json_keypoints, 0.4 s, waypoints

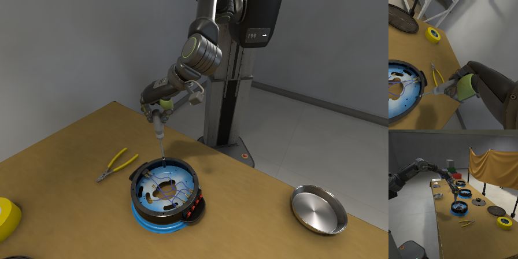R 480 -450 256, -13 -1 -99, -28 -96 5, 17, tips 20 32 113, 25 65 113, 9 65 114, -12 41 61, -26 46 51. Camera 909 -435 579, -73 16 -66, 20 98 2
{"arm": {"points": [495.6, -448.3, 375.3, 484.9, -431.7, 255.4, 474.3, -467.5, 257.3], "thumb": [20.1, 31.8, 112.8], "index": [24.8, 65.4, 113.2], "middle": [8.7, 65.4, 113.9], "ring": [-12.0, 40.8, 61.0], "little": [-26.0, 45.9, 50.6]}}

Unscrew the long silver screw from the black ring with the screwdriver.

{"arm": {"points": [494.7, -440.7, 363.9, 477.0, -440.0, 244.7, 484.2, -461.4, 245.6], "thumb": [22.9, 70.1, 92.0], "index": [22.7, 46.0, 107.3], "middle": [5.6, 46.5, 106.4], "ring": [-12.1, 41.3, 60.8], "little": [-25.9, 46.0, 50.5]}}
